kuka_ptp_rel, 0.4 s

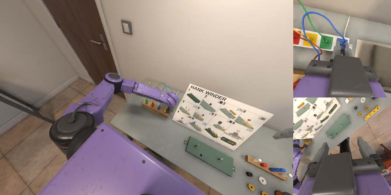R joints 154 77 51 121 65 133 -158, 380 -330 384, 0 0 -100, -48 -88 0, 94. L joints 71 32 80 96 -129 -76 108, 592 97 63, 64 3 -77, 4 -100 -1, 15. Torso joints 788. Base. Camera 111 38 713, 48 30 -82, 53 -85 0

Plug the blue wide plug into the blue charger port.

R: PTP_REL {A1 -0.33, A2 -0.33, A3 0.00, A4 -0.37, A5 0.24, A6 -0.39, A7 0.07}
L: PTP_REL {A1 -1.15, A2 -1.02, A3 -1.06, A4 -2.33, A5 -1.96, A6 2.18, A7 0.15}
L: GRIP(0.4)
